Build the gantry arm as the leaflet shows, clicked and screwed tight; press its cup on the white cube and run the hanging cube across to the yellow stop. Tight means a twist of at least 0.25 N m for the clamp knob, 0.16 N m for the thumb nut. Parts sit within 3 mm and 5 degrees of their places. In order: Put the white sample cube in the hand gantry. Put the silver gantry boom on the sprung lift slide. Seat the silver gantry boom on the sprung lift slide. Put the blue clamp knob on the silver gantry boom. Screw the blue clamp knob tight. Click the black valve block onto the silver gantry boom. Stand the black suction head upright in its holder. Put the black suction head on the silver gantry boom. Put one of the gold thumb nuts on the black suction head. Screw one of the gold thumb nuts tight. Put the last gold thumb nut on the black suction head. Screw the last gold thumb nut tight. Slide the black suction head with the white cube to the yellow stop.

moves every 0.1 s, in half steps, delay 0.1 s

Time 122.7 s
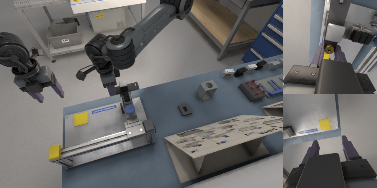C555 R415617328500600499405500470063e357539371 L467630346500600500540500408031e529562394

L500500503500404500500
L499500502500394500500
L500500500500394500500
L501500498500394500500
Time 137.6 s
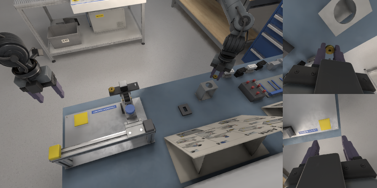C555 R415617328500600499405500470063e357539371 L593650389501600500409501541025e566549454

L427444475500432503500
L416464469499420502500
L409474468500416500500
L409476468502416501500
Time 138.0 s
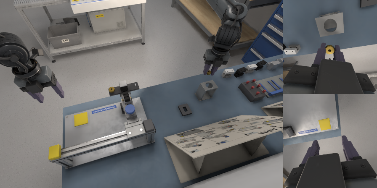C555 R415617328500600499405500470063e357539371 L577642383500600500400500490025e544555454

L411476469500416500500
L411476469500416500500
L411476472500416500500
L411476469500416500500
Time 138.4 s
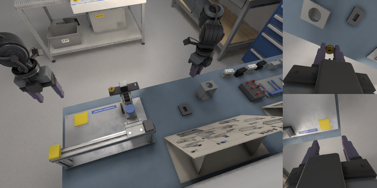C555 R415617328500600499405500470063e357539371 L558637377500600500427500432025e527555455

L414476469500418500500
L414476469500416500500
L414476469500416500500
L412476468498416499500
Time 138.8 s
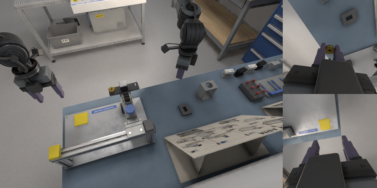C555 R415617328500600499405500470063e357539371 L536631369500600500489500401025e533554457

L411476469498416499500
L411476469499416502500
L411476469500416503500
L409476471502416501500
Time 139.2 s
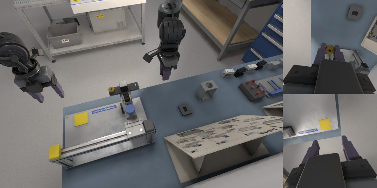C555 R415617328500600499405500470063e357539371 L519626363500600500544500410025e548558446

L412474471500416500500
L412476471500416500500e517522405
L409478471502418501500e496520402
L415484473502422501500e480516400
